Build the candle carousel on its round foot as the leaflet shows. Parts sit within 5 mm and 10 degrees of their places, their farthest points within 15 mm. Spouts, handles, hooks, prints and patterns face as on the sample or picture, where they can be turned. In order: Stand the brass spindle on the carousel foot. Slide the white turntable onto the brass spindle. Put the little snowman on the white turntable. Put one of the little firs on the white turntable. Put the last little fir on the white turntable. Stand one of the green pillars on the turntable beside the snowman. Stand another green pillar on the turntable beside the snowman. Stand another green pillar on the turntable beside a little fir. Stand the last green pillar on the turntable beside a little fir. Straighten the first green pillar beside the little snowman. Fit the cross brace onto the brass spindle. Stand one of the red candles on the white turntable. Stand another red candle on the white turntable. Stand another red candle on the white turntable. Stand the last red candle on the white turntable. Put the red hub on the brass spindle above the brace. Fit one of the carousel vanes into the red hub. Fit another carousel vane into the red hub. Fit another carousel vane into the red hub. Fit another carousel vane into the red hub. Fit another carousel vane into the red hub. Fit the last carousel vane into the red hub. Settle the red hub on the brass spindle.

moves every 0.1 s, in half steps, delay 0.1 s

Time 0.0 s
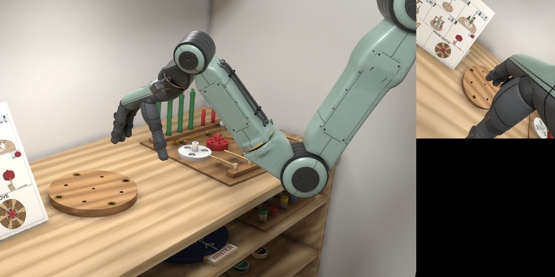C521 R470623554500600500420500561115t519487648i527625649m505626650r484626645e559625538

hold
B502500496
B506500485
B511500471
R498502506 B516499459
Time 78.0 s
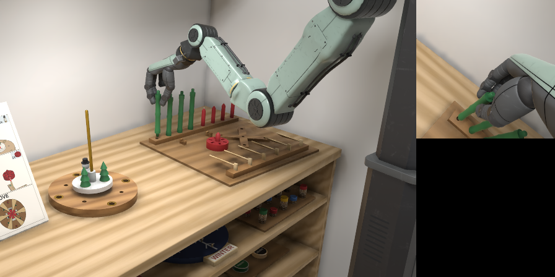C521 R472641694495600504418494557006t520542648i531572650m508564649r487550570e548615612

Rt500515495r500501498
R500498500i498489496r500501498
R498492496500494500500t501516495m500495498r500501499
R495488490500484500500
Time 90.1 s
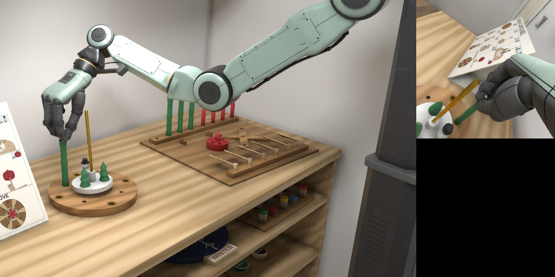C521 R418639602497600492432492427000t520551648i532566650m508560647r487552568e513600596

R507502507
R505502507
hold
R501502501
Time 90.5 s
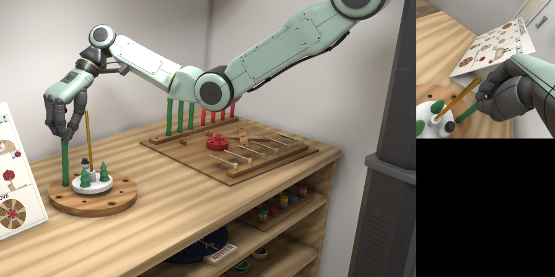C521 R419639602497600492432492427000t520551647i532566650m508560647r487552568e514600596

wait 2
Rt500500499i499499499m500506502r500499502
Rt500486501i501511501m500514502r500499506
Rt500479501i500517500m500519502r500496509
Rt499479502i500513500m500517503r500497508
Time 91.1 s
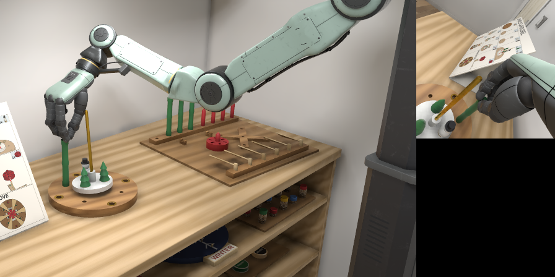C521 R419639603497600492432492427007t520544648i532573651m508567647r487551572e514600596

Ri499511499m501519503r500499506
Rt500495500i498506499m501517503
Ri497503499m501516503
Ri497499499m501513503
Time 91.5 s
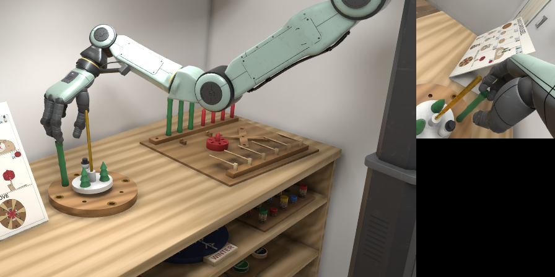C521 R420639603497600492432492427039t519528649i532590650m508583648r487549579e514600596

Ri497496499m501512503
Ri498494499
Ri498493499
R497500497i498491499
R499490499i498490499m502511504
R499478499500502500500i498490499m502511504
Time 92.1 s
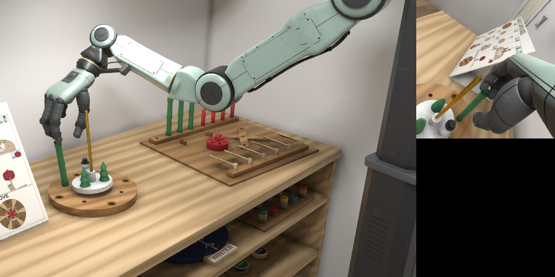C521 R420638603497600492432492427041t519528649i531588650m508589650r487549580e514600596

R502472507499512501500m501499500
R511476518497522500500i501501500m499492498
R526482540496534499500i501503501m499491498
R541488562497544500500i501503501m499493499
